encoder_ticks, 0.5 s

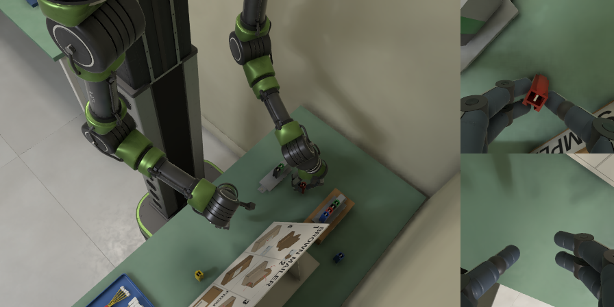R joints -13 -19 99 37 -95 67, 280 -107 864, 0 1 -100, 55 -83 -1, 35, tips 0 -27 146, 12 26 147, -12 26 147. L joints -21 -12 86 -38 -63 -103, 386 162 823, -5 -2 -100, 74 67 -5, 11, tips 0 15 145, 12 -14 149, -12 -13 147. Torso joints 808. Base. Camera 597 -458 2019, -34 39 -86, 72 69 2
1904,1833,3174,2473,962,2814,35,0,-27,146,12,26,147,-12,26,147,1811,1917,3031,1620,1337,876,11,0,15,145,12,-14,149,-12,-13,147,808,0,0,2048

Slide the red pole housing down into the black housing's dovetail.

1904,1833,3174,2473,962,2814,36,0,-26,145,12,26,147,-12,26,146,1706,1797,3245,1658,1280,775,0,0,8,143,12,-8,147,-12,-14,147,808,0,0,2048
